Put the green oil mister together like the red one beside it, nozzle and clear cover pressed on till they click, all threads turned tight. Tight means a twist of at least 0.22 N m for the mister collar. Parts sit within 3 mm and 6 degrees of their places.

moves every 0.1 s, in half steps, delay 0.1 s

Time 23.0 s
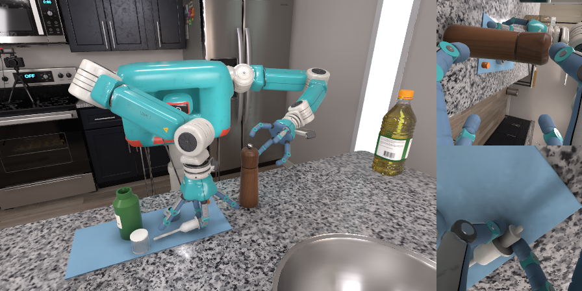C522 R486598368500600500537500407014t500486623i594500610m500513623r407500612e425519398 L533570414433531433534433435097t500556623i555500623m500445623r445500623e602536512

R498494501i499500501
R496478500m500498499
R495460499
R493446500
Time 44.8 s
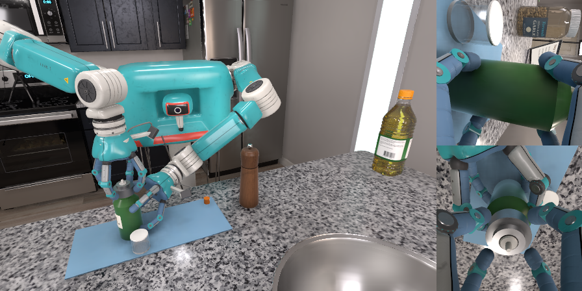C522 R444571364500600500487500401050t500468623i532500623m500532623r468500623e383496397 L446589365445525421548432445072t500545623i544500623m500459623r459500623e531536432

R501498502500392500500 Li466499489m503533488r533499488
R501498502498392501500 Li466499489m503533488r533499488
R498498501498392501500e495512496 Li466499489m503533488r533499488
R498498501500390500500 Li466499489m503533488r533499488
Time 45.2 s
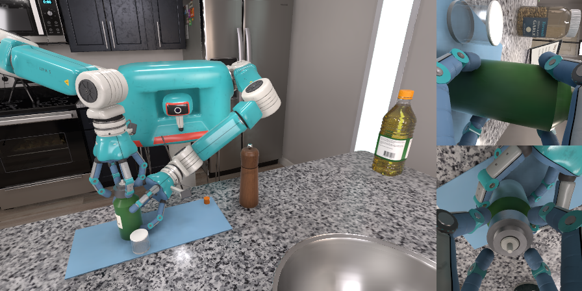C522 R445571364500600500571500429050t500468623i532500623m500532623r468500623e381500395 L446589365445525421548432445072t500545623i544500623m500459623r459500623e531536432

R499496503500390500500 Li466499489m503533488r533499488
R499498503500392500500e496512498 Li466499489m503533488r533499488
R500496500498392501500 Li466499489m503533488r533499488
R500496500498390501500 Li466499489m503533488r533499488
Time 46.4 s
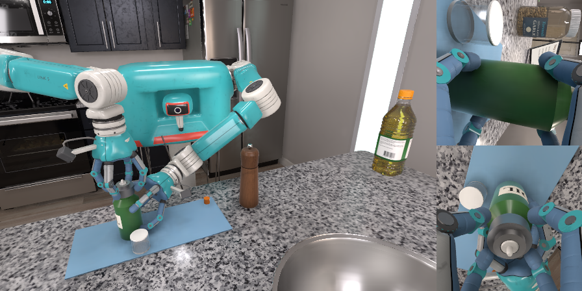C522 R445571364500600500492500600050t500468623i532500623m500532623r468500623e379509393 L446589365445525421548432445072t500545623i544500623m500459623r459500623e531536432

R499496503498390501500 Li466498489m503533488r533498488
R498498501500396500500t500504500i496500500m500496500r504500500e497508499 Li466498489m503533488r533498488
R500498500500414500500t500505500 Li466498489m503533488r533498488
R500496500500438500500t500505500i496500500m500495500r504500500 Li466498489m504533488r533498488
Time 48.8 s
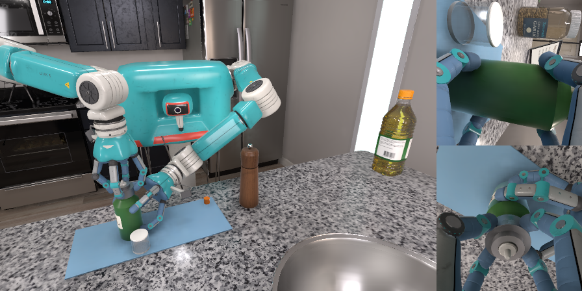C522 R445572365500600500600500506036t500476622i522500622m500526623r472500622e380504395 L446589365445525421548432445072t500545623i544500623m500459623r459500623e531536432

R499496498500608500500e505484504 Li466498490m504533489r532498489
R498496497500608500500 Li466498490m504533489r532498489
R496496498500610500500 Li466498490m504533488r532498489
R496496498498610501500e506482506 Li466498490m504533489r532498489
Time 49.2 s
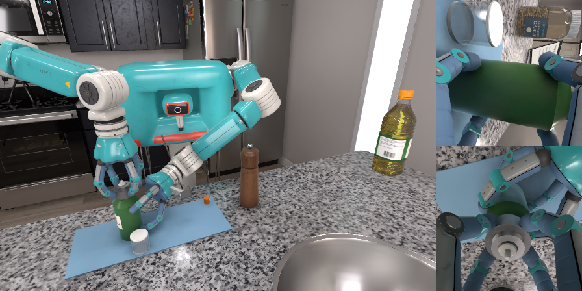C522 R445572364500600501574501432036t500476622i522500622m500526623r473500622e381501395 L446589365445525421548432445072t500545623i544500623m500459623r459500623e531536432

R496496498498608501500 Li466498490m504533488r532498489
R497496499500608500500 Li466498490m504533488r532498489
R496496500500608500500e506482506 Li466498490m504533489r532498489
R496496500500608500500i478501489m501476488r522501490 Li466498490m504533489r532498489
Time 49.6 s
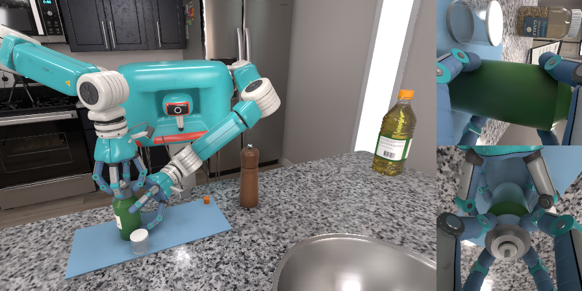C522 R445572364500600500502500400036t500476622i522500622m500525622r473500622e382498396 L446589365445525421548432445072t500545623i544500623m500459623r459500623e531536432

R496496500500608500500i478501489m501476488r522501490 Li466498490m504534488r532498489
R496496500500610500500t500517492i478501489m501476488r522501490e509480508 Li466498490m504533489r532498489
R497496502500608500500i479501490m501476489r522501491 Li466498490m504533489r532498489
R497496502501608502500i479501489m501476489r522501490 Lt500479496i466498490m504533489r532498489
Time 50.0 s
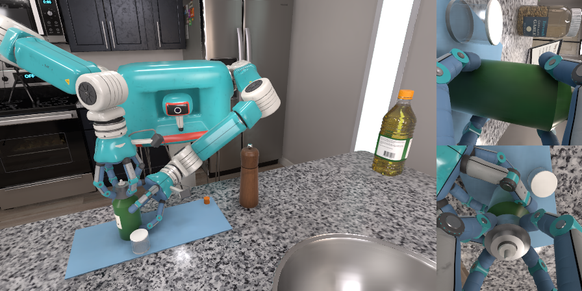C522 R445572364500600500429500429036t500476622i522500622m500525622r472500622e384494397 L446589365444525421548431445072t500545623i543500623m500459623r459500623e531536432

R497496502501608502500i479501489m502476489r522501490e514480508 Li466498490m504533489r532498489
R498496501500606500500i479501489m502476489r523501490 Li466498490m504534488r532498489
R499496503500586500500i479501490m502476489r523501490 Li466498490m504533489r532498489
R498496504500562500500t500514494i482501492m502479491r519501492 Li466498490m504533489r532498489
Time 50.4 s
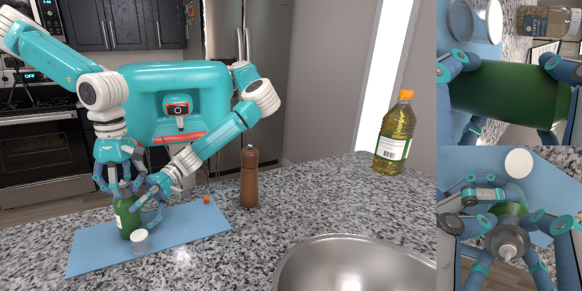C522 R445572364500600500400500491036t500476622i522500622m500525622r472500622e387490399 L446589365444525421548431445072t500545623i543500623m500459623r459500623e531536432

R499496503500534500500t500512495i486501494m502483493r516501494 Li466498490m504533489r532498489
Ri486501494m502483493r516501494 Li466498490m504533489r532498489
Ri486501494m502483493r516501494 Li466498490m504533489r532498489
Ri486501494m502483493r516501494 Li466498490m504533489r532498489
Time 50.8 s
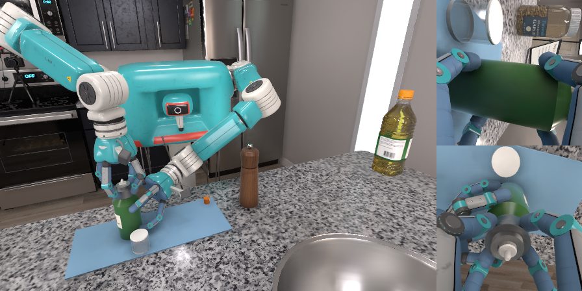C522 R445572364500600500402500520037t500476622i522500622m500526622r472500623e388489399 L446589365444525421548431445072t500545623i543500623m500459623r459500623e531536432

Rt500509497i489501496m502487496r512501496 Li466498490m504533489r532498489
Rt500503499i496500499m501495499r504500499 Li466498490m504533488r532498489
R499496503500494500500t500499500i501500500m500501500r499500500 Li466498490m505533488r532498489
R499498503500482500500t500498500i502500500m500502500r498500500e500500500 Li466498490m505533488r532498489
R499498503500464500500t500497500i503500500m500503500r497500500 Li466498490m505533488r532498489
R499496503500436500500t500497500i504500500m500504500r496500500 Li466498490m505533488r532498489
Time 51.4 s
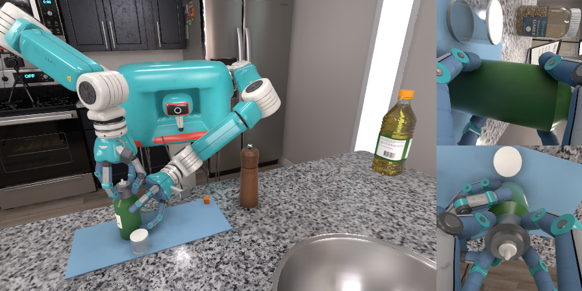C522 R445572364500600500401500514041t500473623i524500623m500527623r470500623e388489399 L446589365444525421548431445072t500545623i544500623m500459623r459500623e531537432

R498496501500410500500m500503500r498500500e487516494 Li466498490m505533488r531498489
R498496501500398500500r501500500 Li466498490m505533488r531498489
R500498500500396500500t500498500i504500500r501500500 Li466498490m505533488r531498489
R500498500500396500500t500498500m500501500e490516494 Li466498490m505533488r531498489
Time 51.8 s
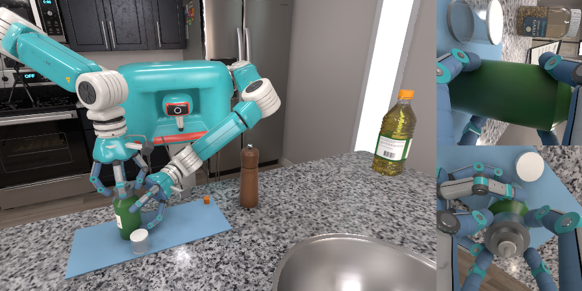C522 R444572364500600500410500456047t500470623i528500623m500531623r468500623e385492398 L446589365444525421548432445072t500545623i543500623m500459623r459500623e531537432

R498496501500396500500t500498500 Li466498490m505533488r531498489
R499496503498394501500i502500500 Li466498490m505533488r531498489
R499498503500394500500e492518493 Li466498490m505533488r531498489
R501498502500396500500 Li466498490m505533488r531498489
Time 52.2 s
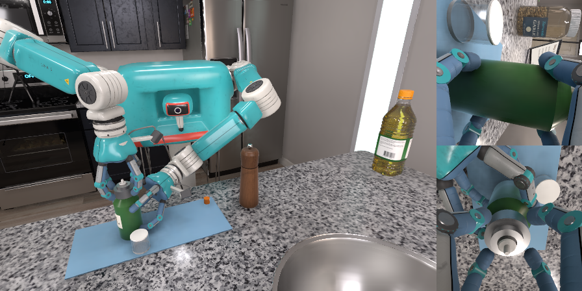C522 R444572364500600500468500405050t500468623i531500623m500532623r468500623e383496397 L446589365444525421548432445072t500545623i544500623m500459623r459500623e531537432

R500496500500396500500 Li466498490m505533488r531498489
R498498501498396501500e494512497 Li466498490m505533488r531498489
R498498501498396501500 Li466498490m505533488r531498489
R501496502500394500500 Li466498490m505533488r531498489
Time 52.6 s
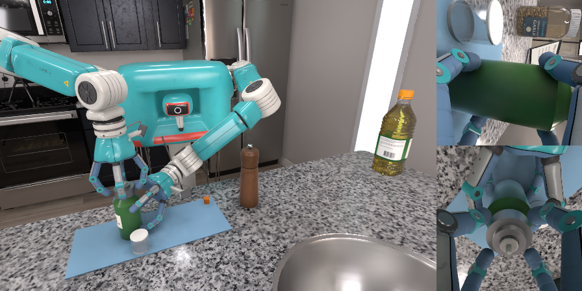C522 R444572364500600500543500410050t500468623i532500623m500532623r468500623e382500396 L446589365444525421548432445072t500545623i544500623m500459623r459500623e531536432

R501496502500394500500e495514496 Li466498490m505533488r531498489
R498498501500396500500 Li466498490m505533488r531498489
R499498503500396500500 Li466497490m505533488r531498489
R500498500498396501500e496510498 Li466497490m505533488r531497489
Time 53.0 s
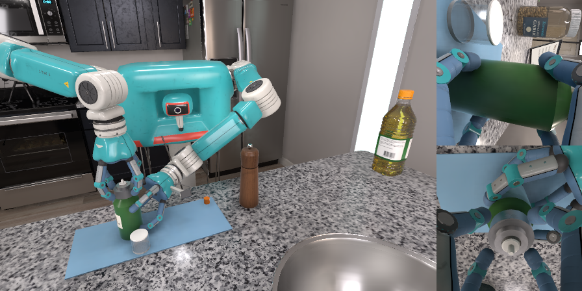C522 R444572364500600500594500467050t500468623i532500623m500532623r468500623e380503395 L446589365444525421548432445072t500545623i543500623m500459623r459500623e531536432

R501498502498396501500 Li466497490m505533488r531497489
R501496502500396500500 Li466497490m505533488r531497489
R499496503500394500500e496512498 Li466497490m505533488r531497489
R498498501500396500500 Li466497490m505533488r531497489
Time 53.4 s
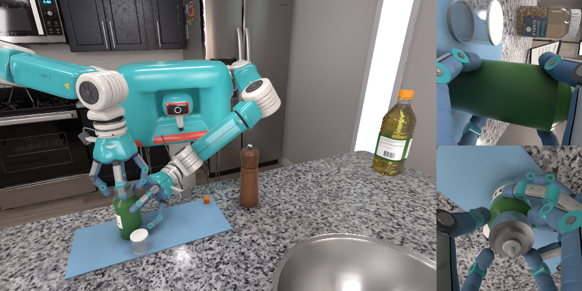C522 R445572364500600500591500542050t500468623i532500623m500532623r468500623e380506394 L446589365444525421548432445072t500545623i543500623m500459623r459500623e531536432

R499498503498396501500e497506499 Li466497490m505533488r531497489
R499498503498394501500 Li466497490m505533488r531497489
R500496500500394500500 Li466497490m505533488r531497489
R500498500500396500500e499508498 Li466497490m505533488r531497489
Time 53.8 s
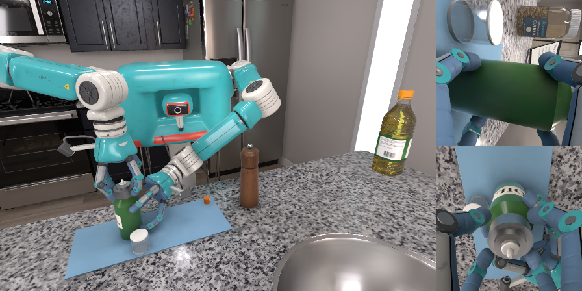C522 R444572364500600500534500594050t500468623i532500623m500532623r468500623e379507394 L446589365445525421548432445072t500545623i544500623m500459623r459500623e531536432

R501498502500396500500 Li466497490m505533488r531497489
R499496503498396501500 Li466497490m505533488r531497489
R498498501498400501500t500504500i496500500m500496500r504500500 Li466497490m505533488r531497489
R498496501500416500500t500505500m500495500e497506499 Li466497490m505533488r531497489
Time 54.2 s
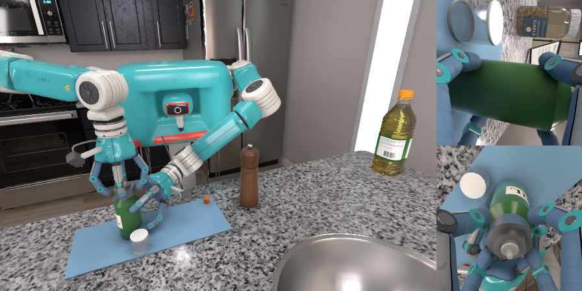C522 R445572364500600500458500591050t500468623i532500623m500532623r468500623e379510393 L446589365444525421548432445072t500545623i543500623m500459623r459500623e531536432

R499498503500440500500i496500500r505500500 Li466497490m505533488r531497489
R499498503500470500500t500505500i496500500m500495500r500500501 Li466497490m505533488r531497489
R498498501500492500500t500505500i496500500m500495500r499500500 Li466497490m505533488r531497489
R500496500500504500500t500499500i496500500m500499500 Li466497490m505533488r531497489
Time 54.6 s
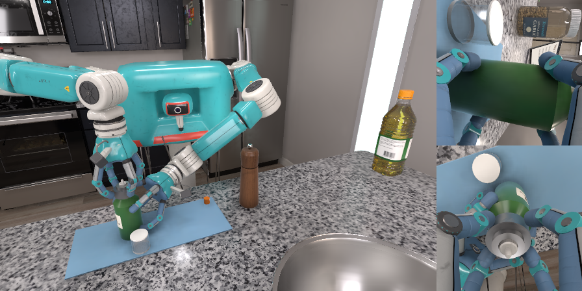C522 R445572364500600500423500564041t500473623i528500623m500528623r471500623e378511393 L446589365445525421548432445072t500545623i544500623m500459623r459500623e531536432

R500498500500508500500i496500500m500500499 Li466497490m505533488r531497489
R499498503500518500500i496500500 Li466497490m505533488r531497489
R499498503500534500500t500502499i499500499m500497499r502500499 Li466497490m505533488r530497489
R499498503500564500500t500509497i490500496m500488496r512500496e501492502 Li466497490m505533488r530497489
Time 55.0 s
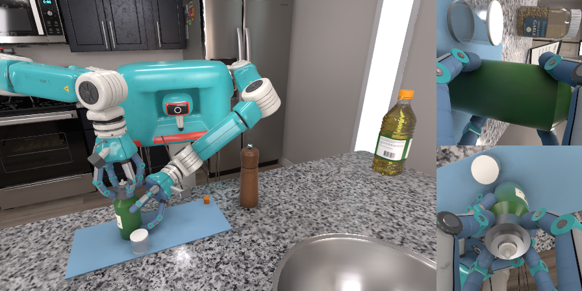C522 R444572364500600500427500568042t500472623i524500623m500528623r470500623e378511393 L446589365445525421548432445072t500545623i544500623m500459623r459500623e531536432

R501498502499594498500t500515494i482500491m500479491r521500492 Li466497490m505533488r530497490
R501498502499608498500t500517493i477500488m500474488r525500489 Li466497490m505533488r530497490
R500496500500610500500r524500490e504488502 Li466497490m505533488r530497490
R500496500502610499500i478500489r523500490 Li466497490m506533488r530497490
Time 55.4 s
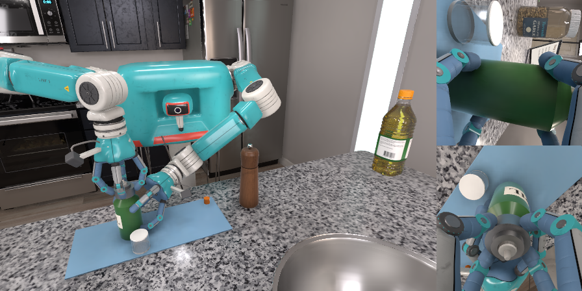C522 R444572364500600500480500598037t500476622i523500622m500526622r473500622e378510393 L446589365445525421548432445072t500545623i544500623m500459623r459500623e531536432

R502496499500612500500e504488502 Li466497490m506533488r530497490
R500496500500612500500 Li466497490m506533488r530497490
R500496500500610500500e504486502 Li466497490m506533488r530497490
R500496500499610498500 Li466497490m506533488r530497490
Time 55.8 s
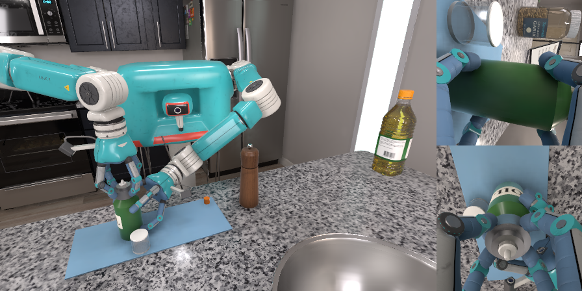C522 R444572364500600500558500581036t500476622i523500622m500525622r473500622e379507394 L447589365445525421548432445072t500545623i544500623m500459623r459500623e531536432

R499496498499612498500 Li466497490m506533488r530497490
R499496498500612500500e505486504 Li466497490m506533488r530497490
R499496498500612500500 Li466497490m506533488r530497490
R499496498500610500500e505484504 Li466497490m506533488r530497490
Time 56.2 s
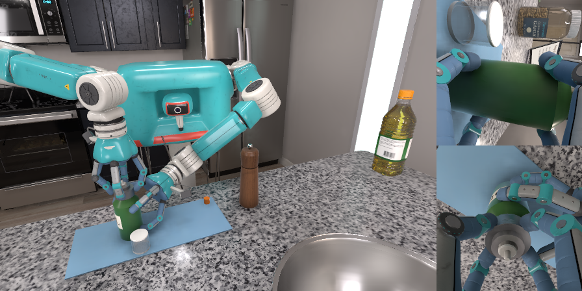C522 R444572365500600500599500513036t500476622i523500622m500525622r473500622e380505394 L446589365445525421548432445072t500545623i544500623m500459623r459500623e531536432

R498496497500610500500 Li466497490m506533488r530497490
R498496497500612500500 Li466497490m506533488r530497490
R497496499499612498500e503484505 Li466497490m506533488r530497490
R497496499499612498500 Li466497490m506533488r530497490
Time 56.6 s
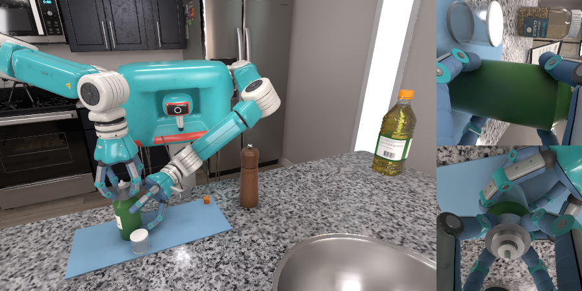C522 R445572364500600500577501436036t500475622i523500622m500525622r473500622e381502395 L446589365445525421548432445072t500545623i544500623m500459623r459500623e531536432

R497496499500610500500 Li466497490m506533488r530497490
R497496499500610500500e507482505 Li466497490m506533488r530497490
R496496500500612500500 Li466497490m506533488r530497490
R496496500500612500500 Li466497490m506533488r530497490
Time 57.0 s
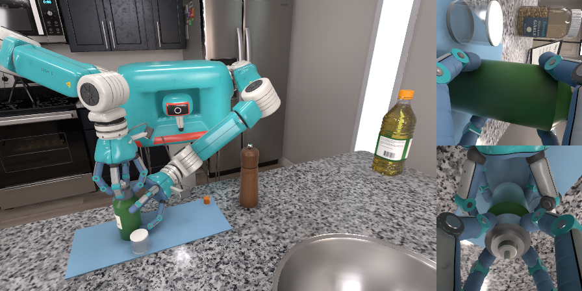C522 R445572364500600500506500400036t500475622i523500622m500525622r473500622e383498396 L446589365444525421548431445072t500545623i544500623m500459623r459500623e531536432

R496496500500606500500m501476488r522501490e508482507 Li466497490m506534488r530497490
R497496502500588500500i478501489m501476488r522501490 Li466497490m506533488r530497490
R497496502500564500500i478501489m501476488 Li466497490m506533488r530497490
R498496501500536500500i478501489m502476488 Li466497490m506533488r530497490
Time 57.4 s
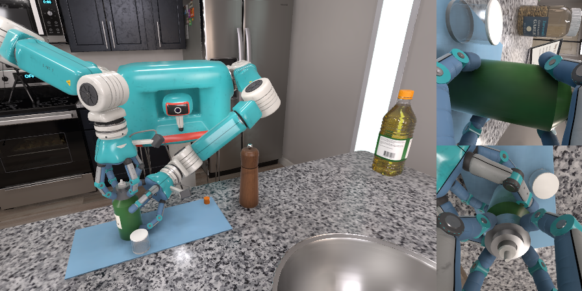C522 R445572364500600500436500423036t500475622i523500622m500525622r473500622e384495397 L446589365444525421547431445072t500545623i543500623m500459623r459500623e531536432

R498496501m502476488 Li466497489m506533488r530497490
R498496501m502476488 Li466497489m506533488r530497490
Rm502476489 Li466497489m506533488r530497490
Rt500513495i483500493m501482493r517500494 Lt500484498i473498494m505526493r523498494
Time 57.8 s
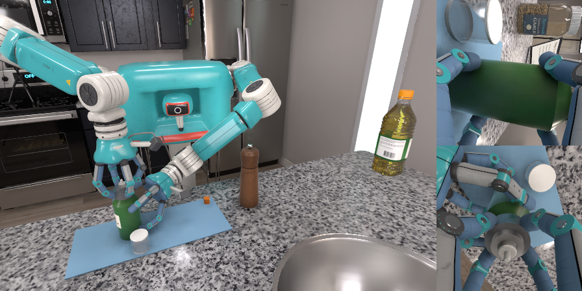C522 R445572364500600500425500433036t500475623i523500622m500525622r473500622e385494397 L446589365443525422547431444072t500545623i544500623m500459623r459500623e531536432

Rt500504498i494500498m501493498r506500498 Lt500495500i491499499m502509499r508499499
R498496501499502498500t500499500i501500500m500501500r499500500 L503498501499496503500t500501500i501500500m500499500r499500500
R498496501500500500500t500498500i502500500m500502500r498500500 L503498501500494504500t500502500i502500500m500498500r498500500
R499496503t500498500i502500500m500503500r497500500 L501496502502496503500t500503500i503500500m500497500r498500500
R500494504500500500500t500497500i503500500m500504500r496500500 L501496502502498503500t500503500i503500500m500496500r498500500
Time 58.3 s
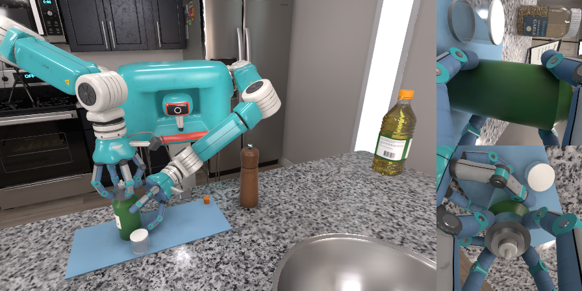C522 R444572364500600500426500433041t500473623i526500623m500527623r471500623e384494397 L446589365444524421548432445077t500547623i546500623m500457623r456500623e531537432

R499488503r498500500 L502494503t500510500i510500500m500486500r488500500
R499482503i502500499r500500499 L511488515t500507500i511500500m500489501r486500500
R501478502t500499500i503500500r501500500 L520480530i507500500m500492500
R502472503t500499500i503500500m500501500r500500501 L531476547i502500500r497500500e536470502
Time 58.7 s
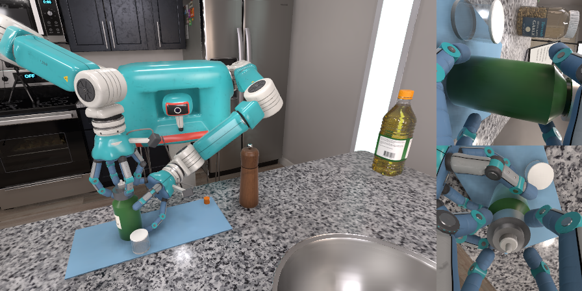C522 R444570364500600500426500433047t500470623i528500622m500530623r469500622e384494398 L448588367444524421550433445097t500556623i556500623m500446623r444500623e533537432

R501464502t500498500i503500501m500501500r499500501 L537476557i499500500m500499500r501500500
R500452504m500501500 L541476568r502500500
R503446505500498500500t500504500i497500500m500496500r504500500 L545476575
R517450513500492500500i495500500r505500500e511478512 L547478582r501500500
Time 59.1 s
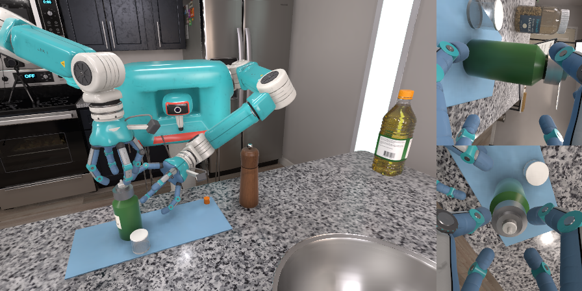C522 R445562364500600500426500433050t500468623i531500623m500531623r469500623e383491399 L456583380444524421550433445098t500556623i556500623m500444623r443500623e543530433

R529464523500484500500t500505500i495500500m500496500r505500500e521480509 L547482586e548482516
R540484530500478500500t500505500i495500500m500496500r505500500 L551484589499500498500
R548500535500476500500t500502500i498500500m500498500r502500500 L551482586
R554522538500474500500t500505499i493500498m500493498r507500498 L557484583
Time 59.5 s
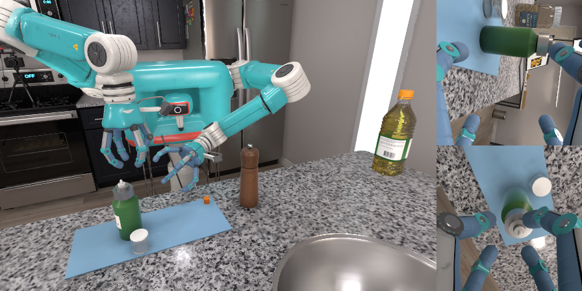C522 R450556368500600500433500426039t500474623i526500623m500527623r474500623e387487401 L465580396445524420550433445098t500556623i556500623m500444623r444500623e554526437

R557540539500472500500t500502500i498500500m500497500r502500500 L564482576e561492534
R558550541500470500500t500505498i492500497m500493497r508500497 L574482566e568484542
R555550540500472500500t500499501i501500501m500501501r499500501 L577482550e575480554
R543536531499478498500t500499501 L562486532e560482549
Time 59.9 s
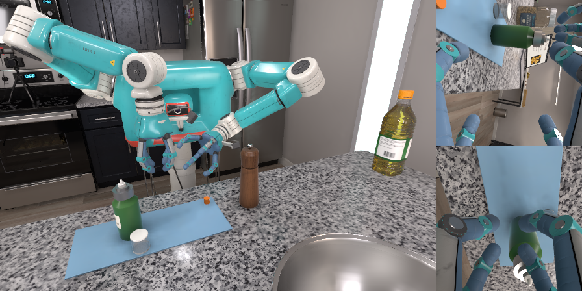C522 R462564376500600501450500413030t500478622i521500622m500522622r479500622e396491399 L479577412445525420549433445098t500556623i556500623m500444623r444500623e568524445

R529524523499486498500 L542492517e540482534
R521518516500490500500 L530494508e513468515
R520518514500490500500 L529496506e458420478
R521518516500488500500 L532496507e393380446
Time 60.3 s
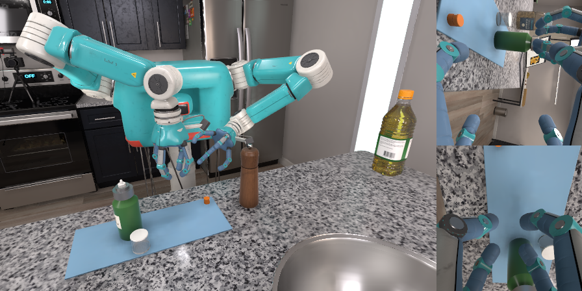C522 R470571381500600500461500408033t500477623i523500623m500523623r477500623e403494398 L490575417444525421549433445098t500556623i556500623m500444623r444500623e577518453

R525522520500486500500 L541490504499500498500e400390463
R542538529500478500500 L567484496e513442532
R561552541500472500500 L594482495e610484596
R567558545498470501500 L606486492497500499500e631500625
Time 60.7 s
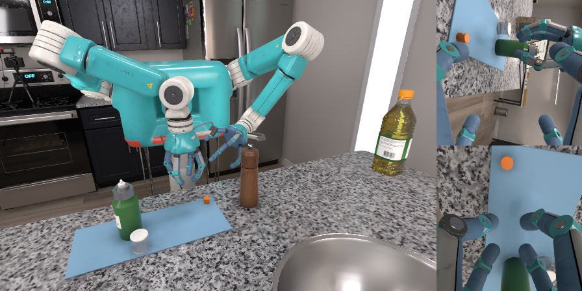C522 R478579387500600501476500403033t500477623i523500623m500523623r477500623e410498398 L503573417445525420549432445098t500556623i556500623m500444623r444500623e565498449

R553556536499474498500 L600486489e606502628
R526550522499484498500 L592484487e581510626
R511538512 L586486490e567516621
R505518504500498500500 L572490493e545520594
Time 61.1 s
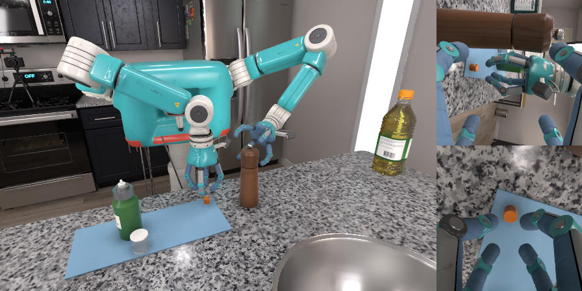C522 R487590393500600500491500400033t500477623i523500623m500523623r477500623e421507399 L522571415444524420549431446098t500556623i556500623m500444623r444500623e589499477

L550494495e525516560
L521496497e511508528
Le504502507
hold
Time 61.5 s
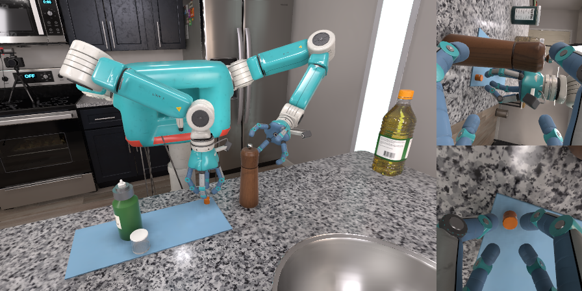C522 R488592393500600500492500400033t500477623i523500623m500523623r477500623e422508399 L533570414445524420549431446098t500556623i556500623m500444623r444500623e596502491

hold
R499498503
hold
L497496499
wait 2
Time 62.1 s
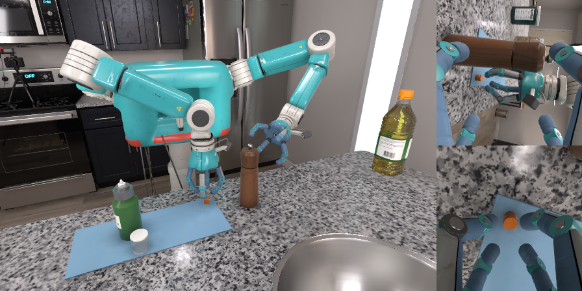C522 R488592393500600500492500400033t500477623i523500623m500523623r477500623e422508399 L533570414445524420549431446098t500556623i556500623m500444623r444500623e596502491

hold
R500510500t500501500i499500500m500499500r501500500
R502524499t500507497i490500496m500491496r510500496
R500530500t500504500i497500500m500497500r503500500
